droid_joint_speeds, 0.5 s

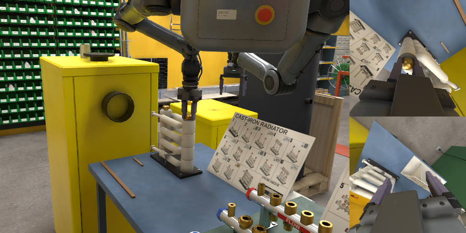R joints 30 -12 -28 79 11 -112 20, 535 6 347, 0 0 -100, 0 -100 0, 94. L joints 82 40 -114 118 -66 -19 -29, 344 184 267, 0 0 -100, 25 97 0, 30. Torso joints 679. Base. Camera -940 15 608, 95 17 -26, 18 -98 3

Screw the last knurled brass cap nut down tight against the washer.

[0.00, 0.00, 0.00, 0.00, 0.00, 0.00, 0.00, 0.00, 0.00, 0.00, 0.00, 0.00, 0.00, 0.00, 0.00, 0.53, 0.000, 0.000, 0.000, 0.000]
